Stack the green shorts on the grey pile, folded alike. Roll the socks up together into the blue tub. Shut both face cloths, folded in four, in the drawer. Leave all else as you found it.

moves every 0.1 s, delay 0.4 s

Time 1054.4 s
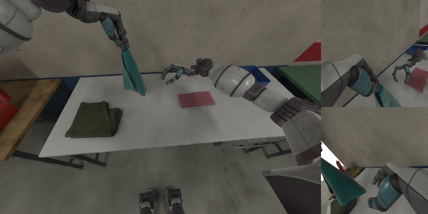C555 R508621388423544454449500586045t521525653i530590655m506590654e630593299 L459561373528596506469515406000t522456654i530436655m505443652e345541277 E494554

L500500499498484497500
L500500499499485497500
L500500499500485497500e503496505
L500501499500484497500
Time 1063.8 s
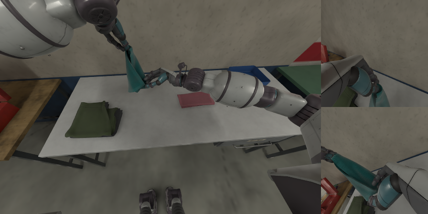C555 R481606362409537482485512598035t521530653i530586655m506586654e638584296 L459561373527588538577504437000t520455654i530437655m505442653e360538296 E494554

R492503498
R496501499
hold
hold
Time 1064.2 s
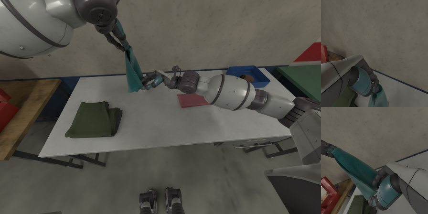C555 R475608361409537482485512598035t521530653i530586655m506586654e634590297 L459561373527588538577504437000t520455654i530437655m505442653e360538296 E494554

hold
hold
hold
hold
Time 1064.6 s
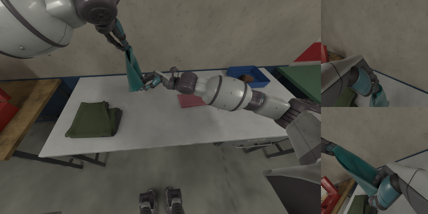C555 R474609361409537482485512598035t521530653i530586655m506586654e632592298 L459561373527588538577504437000t520455654i530437655m505442653e360538296 E494554

hold
hold
hold
hold
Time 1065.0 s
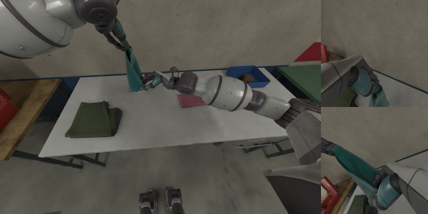C555 R474609361409537482485512598035t521530653i530586655m506586654e632592298 L459561373527588538577504437000t520455654i530437655m505442653e360538296 E494554

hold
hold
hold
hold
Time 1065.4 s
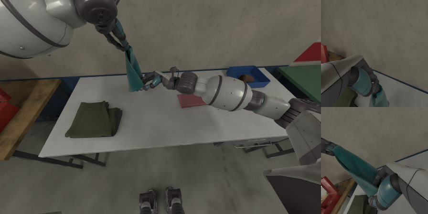C555 R474609361409537482485512598035t521530653i530586655m506586654e632592298 L459561373527588538577504437000t520455654i530437655m505442653e360538296 E494554

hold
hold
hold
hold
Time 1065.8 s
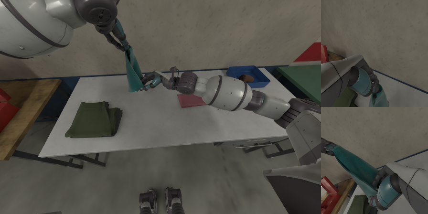C555 R474609361409537482485512598035t521530653i530586655m506586654e632592298 L459561373527588538577504437000t520455654i530437655m505442653e360538296 E494554

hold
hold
R499501501t500502500i500497500m500498500
Rt500504500i500494500m500495500
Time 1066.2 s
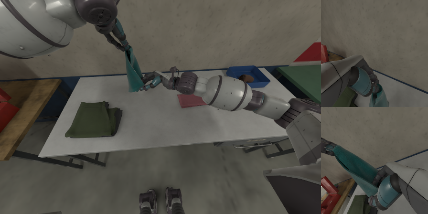C555 R474609361409537482485512598035t521530653i530586655m506586654e632592298 L459561373527588538577504437000t520455654i530437655m505442653e360538296 E494554

R499501502t500504500
R499501502t500504500i500494500m500495500
R499501502t500503500i500494500m500495500
R499501501t500503500i500494500m500495500
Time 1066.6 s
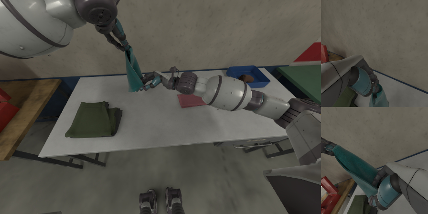C555 R473609361409537482485512598033t521531653i530584655m506585654e632592298 L459561373527588538577504437000t520455654i530437655m505442653e360538296 E494554

R499500501t500503500i500494500m500495500
R498500502t500504500i500494500m500495500
R498501502t500504500i500494500m500495500
R499501501t500504500i500494499m500495500
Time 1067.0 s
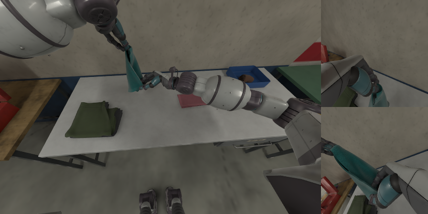C555 R473609361409537482485512598022t522536653i530577655m506579654e631592299 L459561373527588538577504437000t520455654i530437655m505442653e360538296 E494554

Rt500504500i500493499m500495500
Rt500504500i500494500m500495500
R500500500t500504500m500495500
Rt500505500i500496499m500495500
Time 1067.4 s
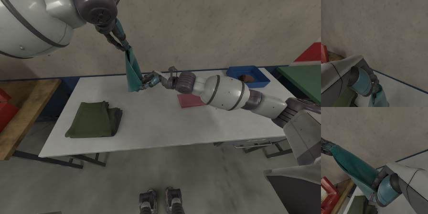C555 R472610362409537482485512598010t522540653i530569655m506572654e630592299 L459561373527588538577504437000t520455654i530437655m505442653e360538296 E494554

Rt500506500m500495500
Rt500507500m500495500
Rt501515496i499487496m501496498
Rt503529488i498478491m501491495
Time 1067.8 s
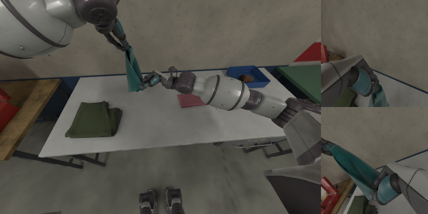C555 R472609362409537482485512598002t522543653i530564655m506566655e630592299 L459561373527588538577504437000t520455654i530437655m505442653e360538296 E494554

Rt505540481i497471486m501487492
hold
Ri498473487
Rm504489494
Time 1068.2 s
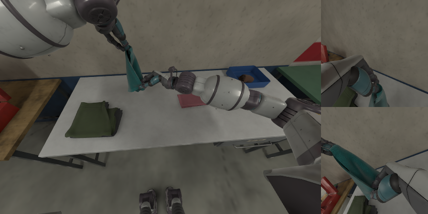C555 R472609362409537482485512598000t521545654i531564655m506562655e630592299 L459561373527588538577504437000t520455654i530437655m505442653e360538296 E494554

hold
hold
hold
hold
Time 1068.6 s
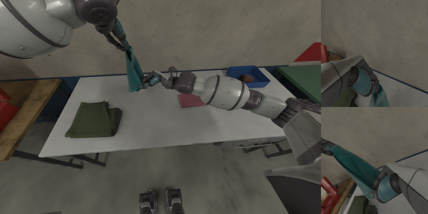C555 R472609362409537482485512598000t520547654i530562655m503561654e630592299 L459561373527588538577504437000t520455654i530437655m505442653e360538296 E494554

hold
hold
hold
hold
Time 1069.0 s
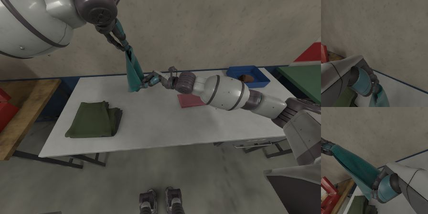C555 R472609362409537482485512598000t520547654i530562655m509561654e630593299 L459561373527588538577504437000t520455654i530437655m505442653e360538296 E494554

hold
hold
hold
hold
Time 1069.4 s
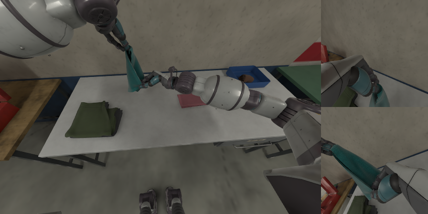C555 R472609362409537482485512598000t521547654i530562655m509561654e630592299 L459561373527588538577504437000t520455654i530437655m505442653e360538296 E494554

hold
hold
hold
hold
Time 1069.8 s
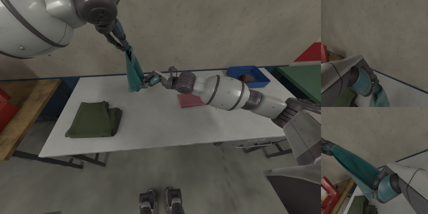C555 R472609362409537482485512598000t521547654i530562655m509561654e630592299 L459561373527588538577504437000t520455654i530437655m505442653e360538296 E494554

R504497501501500498500 L498500499499500500500
R508494502502499496500e506483503 L495500498
R510491503504499495500e508478504 L494499498499499501500
R510490503504498494500e508478504 L494500497498498501500
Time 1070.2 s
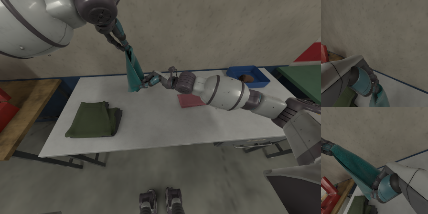C555 R472609362409537482485512598000t521547654i530562655m509561654e630592299 L459561373527588538577504437000t520455654i530437655m505442653e360538296 E494554

R511491503504498493500e508479504 L493502497498498501500
R513488504505498492500 L492500498498498501500
R514486503506498491500 L491500497498498501500
R514483503506497490500 L491500496498498502500
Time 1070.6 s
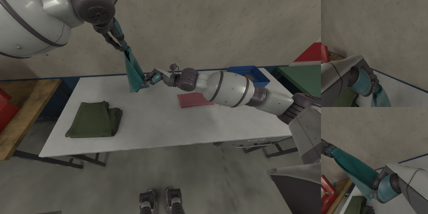C555 R476607363411543483485509598000t520547654i530562655m509561654e632587300 L457561372526589537578504437000t520455654i530437655m505442653e359537295 E494554

R514482504506497489500 L491501496497498502500
R513480504507497488500 L491502496497498502500
R512479504508497487500 L491503497497498502500e498494497
R511477504508497487500 L491503497497497502500e497488496
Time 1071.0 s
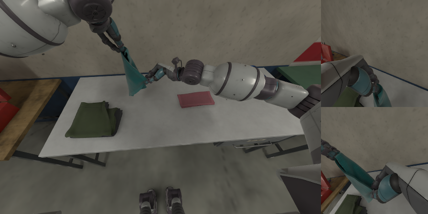C555 R482603364418555484483503598000t520547654i530562655m509561654e636578301 L453561371523591535579503439000t520455654i530437655m505442653e358537294 E494554

R510476504508498487500 L492504496497497502500e497488496
R509476504509499487500 L492507496497498502500e497491496
R507476504509499487500 L493510497498498502500e497493496
R506476504508499488500 L493511497498498501500e498493496
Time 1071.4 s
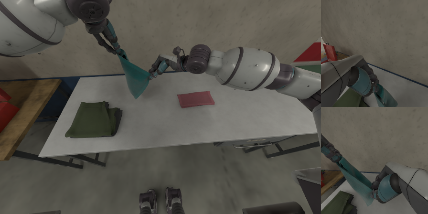C555 R488594366430570487479496598000t520547654i530562655m509561654e638567303 L449562369520593532581503442000t520455654i530437655m505442653e357536293 E494554

R505477504507499489500 L494511497498498501500e498493496
R504481503507499489500 L494513497497498501500e499496498
R503480503506499490500 L496511498498499502500e499498499
R503482502505499491500 L496511498498499502500e499501500
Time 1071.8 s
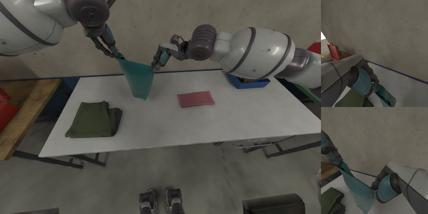C555 R492585368444583496476488596000t520547654i530562655m509561654e638558306 L446566368516594530583503444000t520455654i530437655m505442653e356532291 E494554

R502483503505499493500 L497510498
R502486502504499494500 L497509499499499501500
R502486502504499494500 L496508499499499501500
R502488502504500495500 L496507499499499501500
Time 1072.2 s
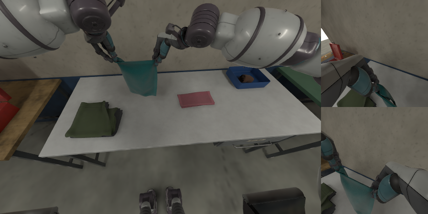C555 R494577370457590503472483595000t520547654i530562655m509561654e635550310 L444571366514595527584503446000t520455654i530437655m505442653e355530290 E494554

R503493502502500497500 L497505499499499501500
R504497502
hold
R504498502
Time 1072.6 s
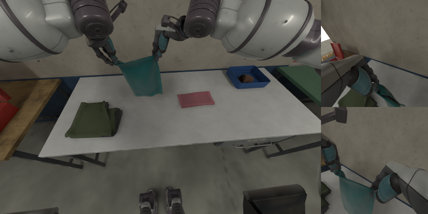C555 R494571370466594509469480593000t520547653i530562655m509561654e633545312 L443575366513596526585503447000t520455654i530437655m505442653e355531290 E494554

hold
L496501499
hold
hold
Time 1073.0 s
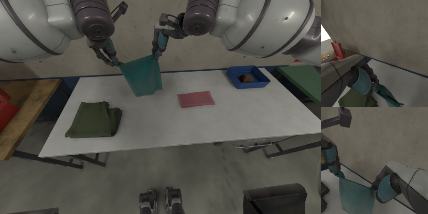C555 R494570371468594510469480593000t520547653i530562655m509561654e631543313 L443575366513596525585502448000t520455654i530437655m505442653e355532291 E494554

hold
hold
hold
hold
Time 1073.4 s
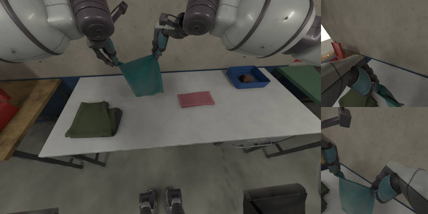C555 R494570371468594510469480593000t520547653i530562655m509561654e632543313 L443575366513596525585502448000t520455654i530437655m505442653e356532291 E494554

hold
R502496502501500499500 L500506500501502501500
R500493501502499498500e499492501 L505510500502504500500
R499492501503499497500 L508514499504506499500
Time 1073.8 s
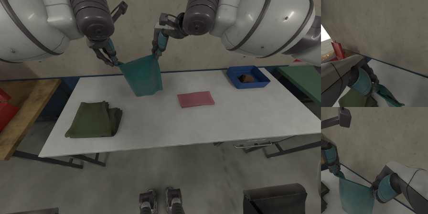C555 R494570371468594510469480593000t520547653i530562655m509561654e631543313 L443575365513596525585502448000t520455654i530437655m505442653e355532291 E494554

R499491500504499496500 L510516500505507499500
R499491500504498495500 L513520500506507497500e496512496
R500491500503498495500 L516522500507508495500e493515493
R501492500503498496500 L516522500508508493500e493518491
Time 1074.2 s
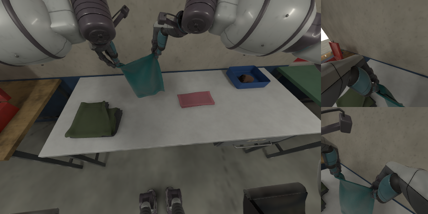C555 R494568371470595512468478592000t520547653i530562655m509561654e631542314 L445578366514595527584503445000t520455654i530437655m505442653e355533290 E494554

R500494500503498496500 L515522500508508493500e492520491
R500494500503499496500 L514519500508507494500e493517492
R501496500503499497500 L512517500506506495500
R501496500503499498500 L509513500505505496500
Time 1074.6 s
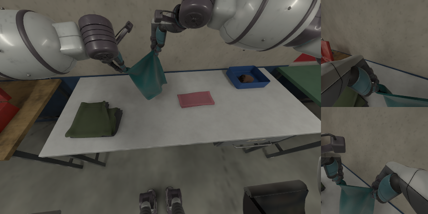C555 R494565371477596516464476590000t520547653i530562655m509561654e629538315 L452586366523591533577504437000t520455654i530437655m505442653e354538289 E494554

R502498500502499498500 L506512500504504497500
L503507500503503498500
hold
hold
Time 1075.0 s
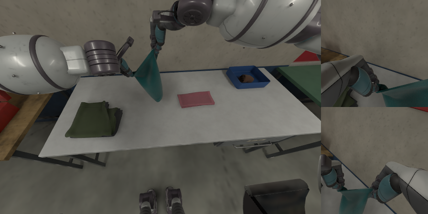C555 R494564371481596520461474588000t520547653i530562655m509561654e628536316 L458593367534586539572504430000t520455654i530437655m505442653e352545287 E494554

hold
hold
hold
hold
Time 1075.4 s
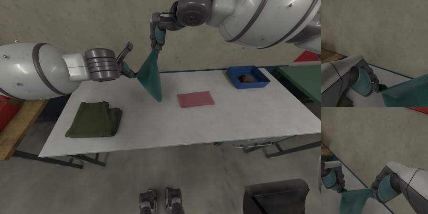C555 R494564371483596521460474588000t520547653i530562655m509561654e627536316 L460595367537583541570504428000t520455654i530437655m505442653e351548285 E494554

hold
hold
hold
hold
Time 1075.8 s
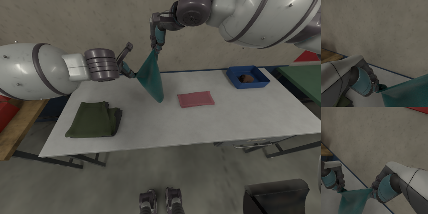C555 R494564371483596521460474588000t520547653i530562655m509561654e627536316 L460595367537583541570504428000t520455654i530437655m505442653e350548285 E494554

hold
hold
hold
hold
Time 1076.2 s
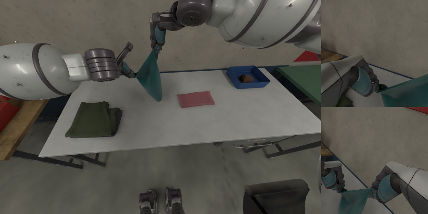C555 R494564371483596521460474588000t520547653i530562655m509561654e627536316 L460595367537583541570504428000t520455654i530437655m505442653e350548285 E494554

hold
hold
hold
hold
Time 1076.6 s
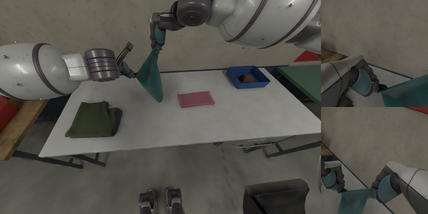C555 R494564371483596521460474588000t520547653i530562655m509561654e627536316 L460595367537583541570504428000t520455654i530437655m505442653e350548285 E494554

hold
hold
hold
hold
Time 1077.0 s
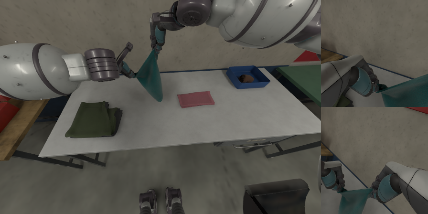C555 R494564371483596521460474588000t520547653i530562655m509561654e627536316 L460595367537583541570504428000t520455654i530437655m505442653e350548285 E494554

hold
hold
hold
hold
